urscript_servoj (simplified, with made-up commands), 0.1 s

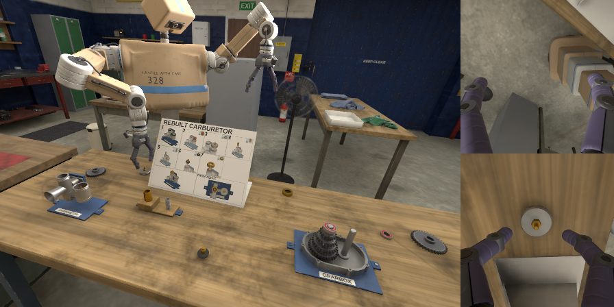R joints 86 15 -119 115 -65 -16 50, 271 -158 56, 0 0 -100, -74 67 0, 64, tips 0 -40 146, 0 40 147. L joints -18 139 32 109 -76 44 -133, 326 392 392, 0 0 -100, 0 -100 0, 126, tips 0 75 146, 0 -74 147. Torso joints 611. Base. Camera 1206 -118 544, -83 35 -44, 36 93 5
right: servoj([1.5034, 0.2693, -2.0687, 2.0157, -1.1265, -0.2784, 0.8663])
right: rq_move(125)
right: set_thumb([0.000, -0.040, 0.146])
right: set_index([0.000, 0.040, 0.147])
left: servoj([-0.3172, 2.4181, 0.5671, 1.9079, -1.3330, 0.7670, -2.3211])
left: rq_move(0)
left: set_thumb([0.000, 0.075, 0.146])
left: set_index([0.000, -0.074, 0.147])
set_torso([0.611])
set_base([0.000, 0.000, 0.0000])

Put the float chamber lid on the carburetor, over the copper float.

right: servoj([1.4949, 0.2708, -2.0730, 2.0059, -1.1204, -0.2845, 0.8554])
right: rq_move(126)
right: set_thumb([0.000, -0.041, 0.146])
